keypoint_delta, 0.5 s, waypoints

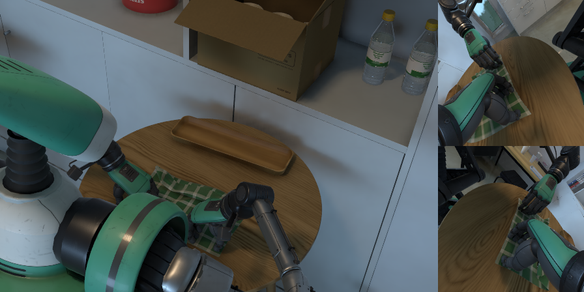R 4 1067 872, 0 100 1, -89 0 45, 44, tips 14 16 124, 21 76 125, 4 75 125, -12 75 122, -28 76 109. L -167 1067 954, 0 100 0, -89 0 45, 43, tips 14 -17 124, 21 -75 125, 4 -75 125, -13 -75 122, -27 -77 109. Base. Camera 1862, 2 66 75, 100 -3 0

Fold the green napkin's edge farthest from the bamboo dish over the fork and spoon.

R490504506464501516534501481t503528494i500483497m500490498r500492500l500491500 L511504496532500482465500516t502473494i500515498m500510499r500508500l500507500 B500500500
